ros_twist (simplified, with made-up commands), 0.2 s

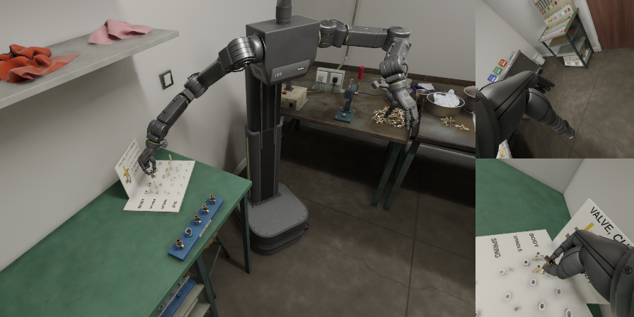R 68 -693 105, 17 3 -98, 10 -100 -1, 4, tips 13 27 105, 13 50 106, 5 37 56, -8 35 50, -18 34 46. L 522 220 316, 0 0 -100, -100 0 0, 81, tips 13 10 103, 18 -89 104, 3 -90 105, -11 -90 102, -24 -88 86. Base. Camera 1047 -675 880, -71 30 -64, 44 90 -6

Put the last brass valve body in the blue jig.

right_twist: {linear: {x: 0.228, y: 0.040, z: 0.051}, angular: {x: 0.02, y: 0.03, z: -0.59}}
right_gripper: {position: 0.000}
right_thumb: {thumb_x: 0.000, thumb_y: 0.000, thumb_z: 0.000}
right_index: {index_x: 0.000, index_y: 0.000, index_z: 0.000}
right_middle: {middle_x: 0.000, middle_y: 0.000, middle_z: 0.000}
right_ring: {ring_x: 0.000, ring_y: 0.000, ring_z: 0.000}
right_little: {little_x: 0.000, little_y: 0.000, little_z: 0.000}
left_twist: {linear: {x: 0.000, y: 0.000, z: 0.000}, angular: {x: 0.00, y: 0.00, z: 0.00}}
left_gripper: {position: 0.081}
left_thumb: {thumb_x: 0.000, thumb_y: 0.000, thumb_z: 0.000}
left_index: {index_x: 0.000, index_y: 0.000, index_z: 0.000}
left_middle: {middle_x: 0.000, middle_y: 0.000, middle_z: 0.000}
left_ring: {ring_x: 0.000, ring_y: 0.000, ring_z: 0.000}
left_little: {little_x: 0.000, little_y: 0.000, little_z: 0.000}
cmd_vel: {linear: {x: 0.000, y: 0.000}, angular: {z: 0.00}}
